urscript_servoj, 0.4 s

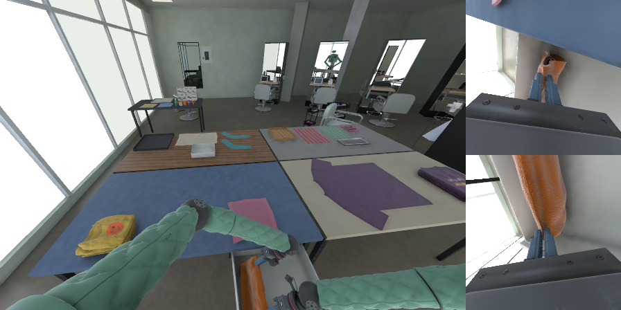R joints 29 64 -97 118 61 -16 48, 312 -191 769, 0 69 -72, 0 -72 -69, 6. L joints 61 -13 -123 70 74 -102 97, 502 -191 769, 0 69 -72, 0 -72 -69, 8. Torso joints 916. Base. Head -7 33. Camera 150 -20 1695, 83 -10 -55, -12 -99 0
servoj([0.5112, 1.1184, -1.6940, 2.0653, 1.0692, -0.2733, 0.8359]) # right
rq_move(242) # right
servoj([1.0659, -0.2297, -2.1460, 1.2162, 1.2870, -1.7780, 1.6864]) # left
rq_move(236) # left
set_torso([0.916])
set_base([0.000, 0.000, 0.0000])
set_head([-0.1215, 0.5754])

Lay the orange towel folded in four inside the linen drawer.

servoj([0.5271, 1.1276, -1.7160, 2.0510, 1.1013, -0.2624, 0.7967]) # right
rq_move(239) # right
servoj([1.0534, -0.2459, -2.1408, 1.1836, 1.2806, -1.7673, 1.6716]) # left
rq_move(242) # left
set_base([0.000, 0.000, 0.0003])
